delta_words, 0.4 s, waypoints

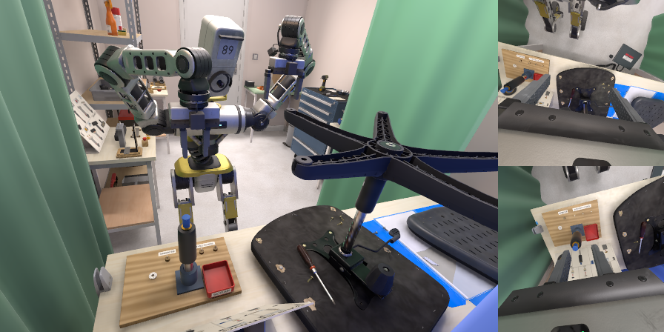R -112 270 535, 0 100 0, 94 0 35, 40. L 132 174 841, 0 100 0, 94 0 35, 110. Base. Camera 707, 5 49 87, 100 -9 0

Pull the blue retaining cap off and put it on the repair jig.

R left 11 down 100 near 71 tipaway 0 B500500500
